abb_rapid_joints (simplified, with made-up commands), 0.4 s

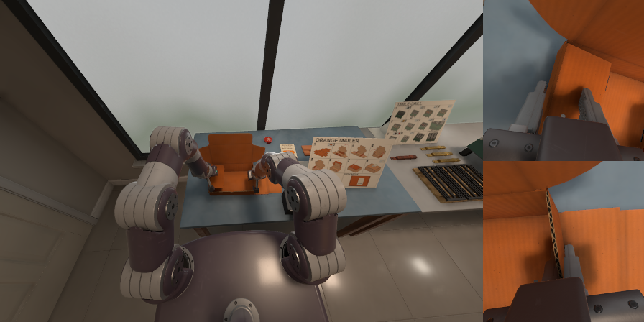R joints -8 35 76 43 -36 4 42, 515 -130 19, 39 2 -92, 4 -100 0, 6. L joints -9 41 32 94 -2 -15 15, 517 113 96, 47 -8 -88, 4 -99 12, 47. Torso joints 771. Base. Camera 11 -7 859, 60 -6 -80, -9 -100 0
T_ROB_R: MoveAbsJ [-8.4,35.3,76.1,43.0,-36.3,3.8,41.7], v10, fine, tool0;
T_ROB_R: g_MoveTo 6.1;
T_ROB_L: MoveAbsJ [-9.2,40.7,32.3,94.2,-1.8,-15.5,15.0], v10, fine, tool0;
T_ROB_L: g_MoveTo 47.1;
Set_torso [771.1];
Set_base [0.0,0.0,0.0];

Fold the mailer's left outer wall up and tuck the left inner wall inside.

T_ROB_R: MoveAbsJ [-8.1,38.5,75.5,41.5,-36.6,3.4,41.5], v40, fine, tool0;
T_ROB_R: g_MoveTo 0.0;
T_ROB_L: MoveAbsJ [-7.0,43.8,29.2,93.9,-21.1,-14.5,29.4], v40, fine, tool0;
Set_torso [769.9];
Set_base [0.1,0.0,0.0];
